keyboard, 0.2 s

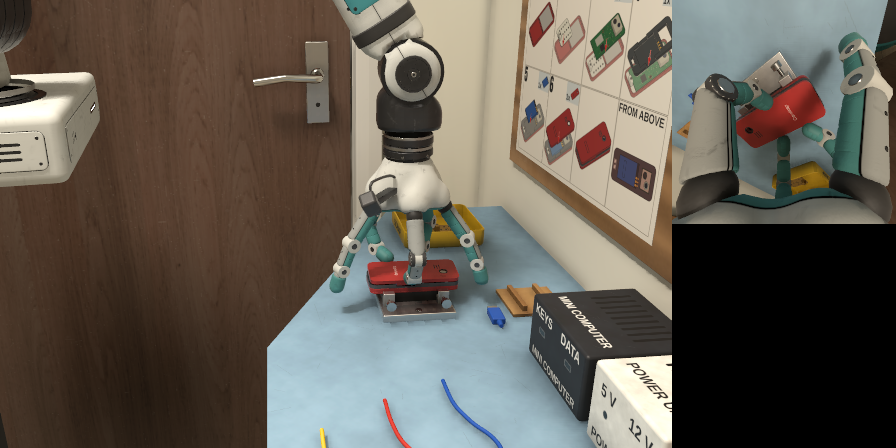R 84 358 781, 0 100 -1, -10 1 100, 47, tips 0 -33 136, 90 -29 145, 18 25 134, -19 25 133, -90 -30 145. Camera 400, 0 35 94, 100 1 0

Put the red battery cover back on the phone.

> a1 s1 x15 thumb 0 -1 1 middle 0 1 1 ring 0 2 2
